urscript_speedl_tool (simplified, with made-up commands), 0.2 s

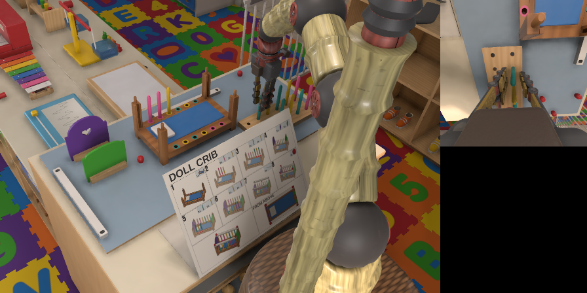R 184 931 1173, 0 100 1, -62 -1 78, 30. Base. Camera 1037, 4 70 71, 100 -5 0

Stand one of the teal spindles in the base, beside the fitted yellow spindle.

speedl(in_tool([0.000, 0.000, 0.000, 0.00, 0.00, 0.00]), a=5)
rq_move(255)
set_base([0.000, 0.000, 0.00])
